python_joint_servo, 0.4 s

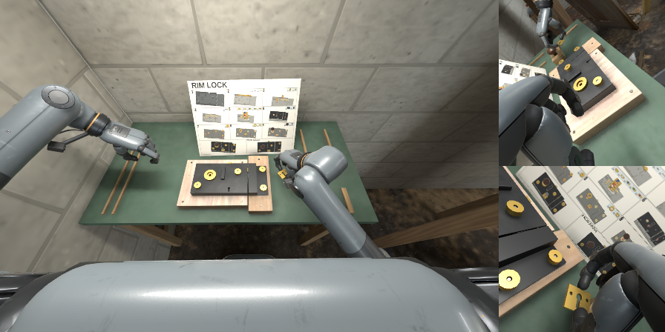R joints -7 28 -30 139 9 -81 20, 427 -131 936, 1 -1 -100, 93 36 1, 12, tips 17 26 108, 26 64 110, 6 44 64, -13 42 57. L joints 3 76 1 114 112 -84 -65, 436 333 1010, 0 1 -100, 1 100 1, 27, tips 17 -16 108, 27 -76 109, 6 -43 75, -13 -40 66. Torso joints 712. Base. Camera 120 -1 1454, 55 -1 -84, -1 -100 0
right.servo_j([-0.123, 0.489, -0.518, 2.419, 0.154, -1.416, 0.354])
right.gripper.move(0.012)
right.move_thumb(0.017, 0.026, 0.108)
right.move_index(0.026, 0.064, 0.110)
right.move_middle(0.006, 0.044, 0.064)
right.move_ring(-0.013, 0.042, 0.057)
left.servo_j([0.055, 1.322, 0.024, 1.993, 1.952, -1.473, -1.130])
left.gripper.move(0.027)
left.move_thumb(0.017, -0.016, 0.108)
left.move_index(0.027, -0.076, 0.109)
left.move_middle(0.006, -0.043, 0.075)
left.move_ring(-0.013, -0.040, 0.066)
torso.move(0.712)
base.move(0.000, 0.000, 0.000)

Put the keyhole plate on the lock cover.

right.servo_j([-0.032, 0.248, -0.880, 2.285, -0.334, -1.612, 0.731])
right.gripper.move(0.000)
right.move_thumb(0.018, 0.031, 0.106)
right.move_index(0.025, 0.057, 0.106)
left.servo_j([0.055, 1.321, 0.022, 1.992, 1.952, -1.472, -1.131])
left.move_thumb(0.017, -0.017, 0.108)
left.move_index(0.026, -0.076, 0.109)
